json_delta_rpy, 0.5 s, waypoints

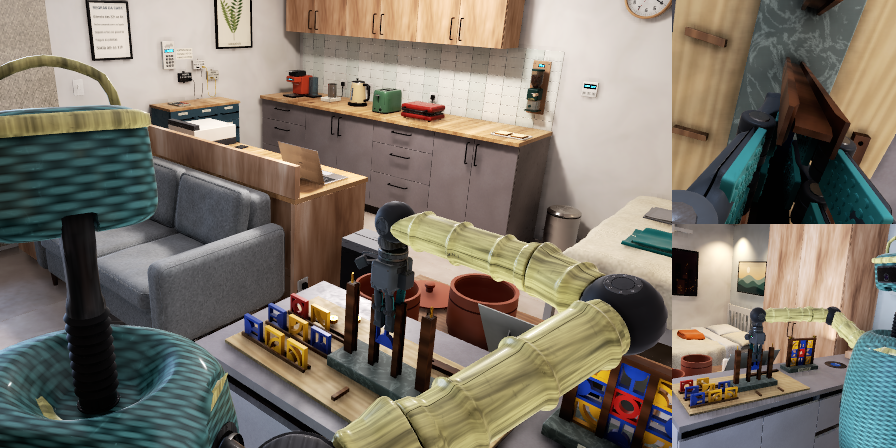R 694 -293 171, -1 0 -100, 83 -56 -1, 11. Base. Camera -429 -320 821, 93 12 -36, 15 -99 4

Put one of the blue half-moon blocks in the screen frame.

{"arm": {"position": {"x": -0.4, "y": 0.0, "z": -30.0}, "rotation": {"roll": -0.3, "pitch": -0.4, "yaw": 0.0}, "grip": 0.35}}
